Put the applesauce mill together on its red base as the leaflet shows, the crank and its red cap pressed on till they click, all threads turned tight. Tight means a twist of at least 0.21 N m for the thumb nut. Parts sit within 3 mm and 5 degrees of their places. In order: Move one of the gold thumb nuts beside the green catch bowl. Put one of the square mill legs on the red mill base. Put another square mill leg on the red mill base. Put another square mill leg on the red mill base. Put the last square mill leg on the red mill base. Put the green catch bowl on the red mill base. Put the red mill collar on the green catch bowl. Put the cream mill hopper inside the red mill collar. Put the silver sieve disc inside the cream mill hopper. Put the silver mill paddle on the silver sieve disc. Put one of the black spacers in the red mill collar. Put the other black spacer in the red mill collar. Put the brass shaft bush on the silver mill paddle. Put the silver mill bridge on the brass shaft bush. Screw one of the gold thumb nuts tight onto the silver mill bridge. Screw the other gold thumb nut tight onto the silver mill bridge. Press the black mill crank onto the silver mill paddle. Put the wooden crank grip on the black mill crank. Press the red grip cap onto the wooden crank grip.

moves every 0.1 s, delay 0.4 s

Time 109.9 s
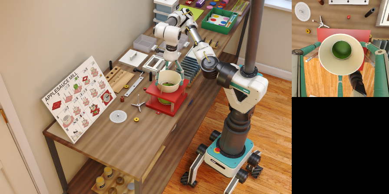C543 R534791594496600492583508555146t500419700i568539700m431539700e563741682

R500471499
R499469498501499501500e495487494
R492472495501496501500e498479492
R482474492501492501500e491478488
R472477488502488501500t500505500i495497500m505497500e485476484
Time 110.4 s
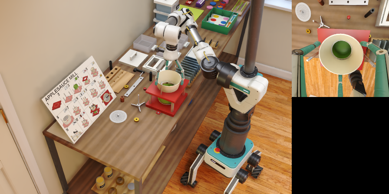C543 R534789595496600492583508555153t500417700i572541699m428541699e563741682

R465480486502485502500t500511500i490494500m510494500e481475480
R461484484503482502500t500511500i489494500m511494500e476480479
R459488484503481502500t500511500i489494500m511494500
R458494484503480502500t500511500i489494500m511494500
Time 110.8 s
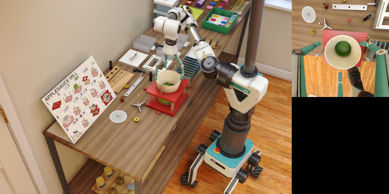C543 R532780594495600493581508558153t500417700i572541699m428541699e561735679

R458501484503479502500t500511500i489494500m511494500
R459507484503479502500t500511500i489494500m511494500
R460512484503479502500t500511500i489494500m511494500
R461516484503480502500t500512500i490494500m511494500
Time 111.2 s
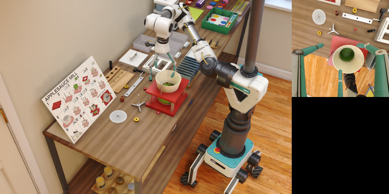C543 R520774589495600495569507572125t500430700i559534699m441534699e554727672

R463519484503480502500t500512500i490494500m511494500
R465522485503481502500t500512500i490494500m510494500
R467525485502482502500t500512500i490494500m510494500
R467527485502483501500t500512500i490494500m510494500
